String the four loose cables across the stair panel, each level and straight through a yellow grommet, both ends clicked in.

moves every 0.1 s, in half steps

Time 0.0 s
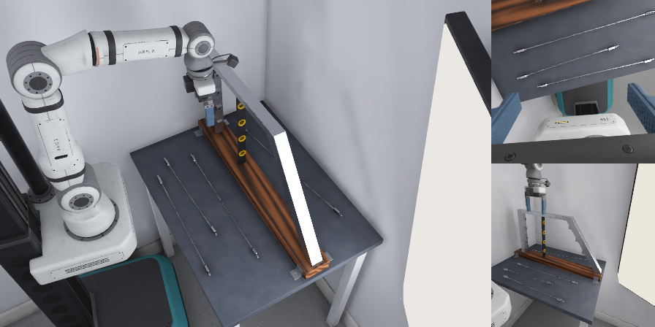C551 R469726483501600500533500406110e386658442

hold
B500500506
B500500521
B500500542
R498500502 B500500560
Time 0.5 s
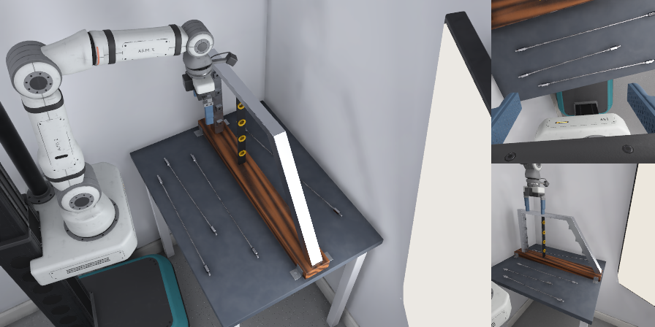C551 R467726485501600500536500407110e385658443

B500500567
B500501562
B501501545
hold
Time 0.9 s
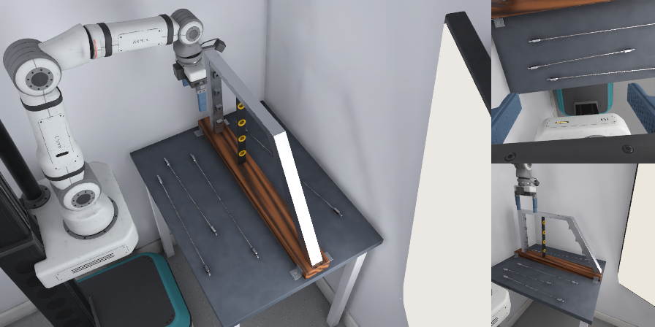C551 R460726497501600500546500411110e384658445

hold
R500500498
hold
hold
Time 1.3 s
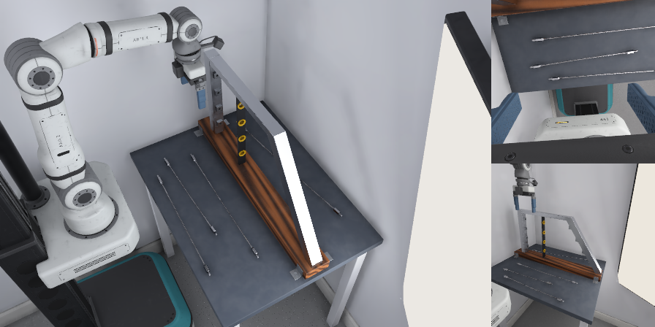C551 R460726499501600500548500412110e384658445

hold
R500500500 B500500500
R500506500e500508500
R500518500e500518500
